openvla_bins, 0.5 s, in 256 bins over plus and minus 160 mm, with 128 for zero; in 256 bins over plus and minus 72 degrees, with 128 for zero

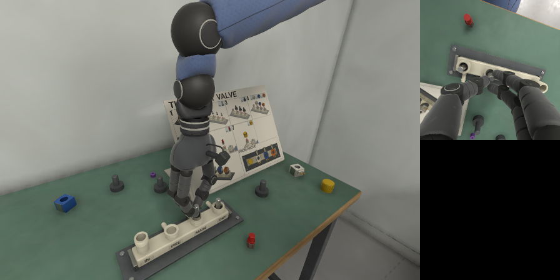R -36 148 498, -3 93 37, -68 25 -69, 0, tips 0 -11 176, 15 14 179, -15 5 176. Base. Camera 439, 2 -89 -45

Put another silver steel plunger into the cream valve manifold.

128 136 132 126 128 128 0 128 128 128 128 127 128 128 128 128 128 128 128
